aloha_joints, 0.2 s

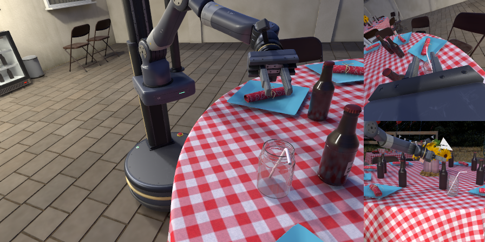R joints -18 57 48 -80 45 -86, 822 89 253, 83 -46 -31, -49 -87 0, 32. Torso joints 409. Camera 1195 -265 472, -82 27 -51, 37 93 -10
[-0.321, 0.995, 0.838, -1.388, 0.793, -1.504, 0.29, 0.409]

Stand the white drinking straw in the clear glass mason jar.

done
